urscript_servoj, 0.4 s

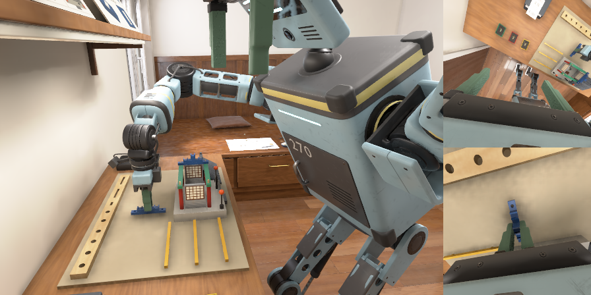R joints 131 33 -120 96 -81 67 73, 532 -188 44, 0 0 -100, -25 -97 0, 13. L joints 166 38 -96 86 -53 115 -126, 438 229 460, 0 0 -100, 0 -100 0, 110. Torso joints 387. Base. Camera 592 573 478, -34 -88 -34, -93 37 -2
servoj([2.2932, 0.5778, -2.0919, 1.6747, -1.4105, 1.1679, 1.2691]) # right
rq_move(224) # right
servoj([2.8986, 0.6672, -1.6835, 1.4981, -0.9186, 2.0015, -2.2007]) # left
rq_move(0) # left
set_torso([0.387])
set_base([0.000, 0.000, 0.0000])

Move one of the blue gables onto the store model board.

servoj([2.2755, 0.5733, -2.0961, 1.6694, -1.4245, 1.1528, 1.2742]) # right
rq_move(255) # right
